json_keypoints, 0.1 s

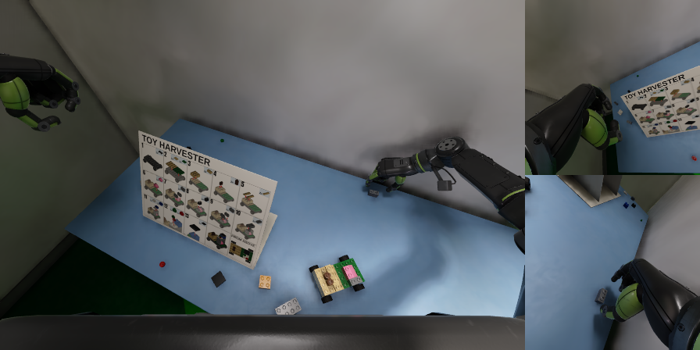R 488 -403 807, -1 0 -100, 32 95 0, 34, tips 15 13 124, 15 81 126, 6 44 74, -10 40 66, -22 39 59. L 403 359 1168, -1 -1 -100, -99 17 1, 12, tips 17 -28 106, 17 -66 107, 6 -44 74, -10 -40 66, -21 -39 59. Base. Head 0 54. Camera 96 0 1418, 59 0 -81, 0 -100 0
{"right": {"points": [489.7, -403.1, 926.9, 479.6, -428.5, 807.0, 496.9, -377.3, 806.9], "thumb": [14.6, 13.3, 124.2], "index": [15.1, 81.2, 125.6], "middle": [6.0, 43.6, 74.0], "ring": [-9.8, 40.2, 65.8], "little": [-21.5, 39.5, 59.2]}, "left": {"points": [403.8, 360.6, 1288.1, 387.2, 362.2, 1168.2, 418.7, 356.7, 1168.0], "thumb": [17.4, -28.1, 106.3], "index": [17.3, -66.4, 107.4], "middle": [6.2, -43.8, 74.4], "ring": [-9.8, -40.3, 65.9], "little": [-21.1, -38.8, 59.3]}, "base": [0.0, 0.0, 0.000], "head": [0.001, 0.943]}

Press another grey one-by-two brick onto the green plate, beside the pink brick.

{"right": {"points": [489.7, -403.2, 923.4, 479.5, -428.9, 803.6, 497.0, -377.9, 803.3], "thumb": [14.7, 13.0, 124.2], "index": [15.1, 81.3, 125.6], "middle": [6.0, 43.6, 74.1], "ring": [-9.8, 40.1, 65.8], "little": [-21.4, 39.5, 58.9]}, "left": {"points": [403.2, 360.4, 1288.3, 386.7, 362.1, 1168.3, 418.2, 356.6, 1168.2], "thumb": [17.7, -28.0, 106.3], "index": [17.1, -66.2, 107.2], "middle": [6.2, -43.9, 74.6], "ring": [-9.9, -40.4, 65.8], "little": [-20.7, -38.8, 59.3]}, "base": [0.0, -0.1, 0.000]}
